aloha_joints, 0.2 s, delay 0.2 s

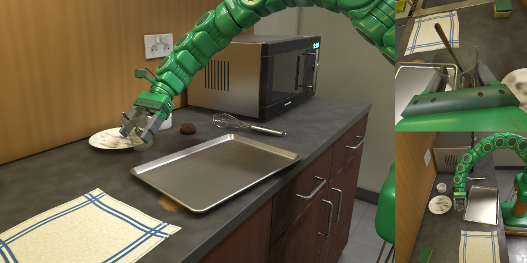R joints -27 16 11 19 45 19 68, 696 416 95, -5 78 -62, 100 7 1, 67. Camera 68 906 374, 61 -72 -33, -77 -64 -2
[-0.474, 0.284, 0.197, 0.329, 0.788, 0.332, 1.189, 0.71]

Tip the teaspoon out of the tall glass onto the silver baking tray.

[-0.339, 0.249, 0.080, 0.355, 0.635, 0.353, 1.223, 0.60]
